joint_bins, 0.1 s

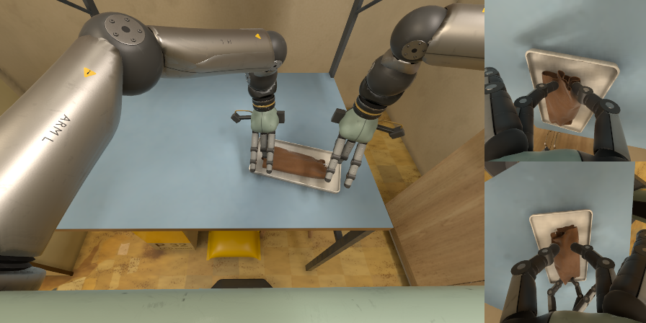R joints 117 51 -119 113 -74 15 -12, 483 -264 102, -2 7 -100, -95 30 4, 17, tips 0 -18 145, 23 103 129, 0 16 147, -23 101 131. L joints 99 -9 -119 57 -66 41 -36, 544 -85 38, -26 -14 -95, 93 -28 -22, 20, tips 0 19 145, 23 -100 132, 0 -18 147, -23 -99 133. Torso joints 680. Base. Camera 128 -2 575, 57 0 -82, -1 -100 0

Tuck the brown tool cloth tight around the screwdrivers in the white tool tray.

128 128 128 128 128 128 128 34 128 128 128 128 128 128 128 128 128 128 128 128 129 130 128 129 128 128 127 38 128 128 128 128 128 128 128 128 128 128 128 129 128 128 128 128
